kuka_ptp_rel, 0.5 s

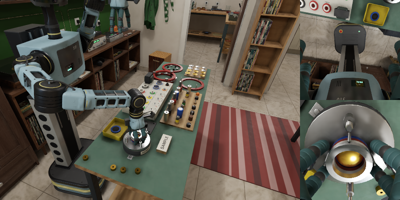R joints 92 42 -106 82 -87 75 -86, 542 -238 66, 0 0 -100, 57 -82 1, 52, tips 19 -34 131, 19 34 131, -19 34 131, -19 -34 130. L joints 154 -6 -128 47 -18 111 -46, 412 0 510, 0 0 -100, 0 -100 0, 112, tips 19 66 131, 19 -66 131, -19 -66 131, -19 66 131. Torso joints 675. Base. Camera 702 -811 680, -14 82 -56, 98 19 3

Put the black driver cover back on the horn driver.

R: PTP_REL {A1 3.72, A2 0.95, A3 1.72, A4 1.42, A5 1.87, A6 4.56, A7 2.58}
R: GRIP(52.6)
R: SET_thumb({thumb_x -1.0, thumb_y 0.7, thumb_z 0.0})
R: SET_ring({ring_x 0.0, ring_y 1.2, ring_z 0.9})
L: PTP_REL {A1 0.06, A2 0.05, A3 0.01, A4 0.12, A5 0.01, A6 -0.04, A7 0.03}
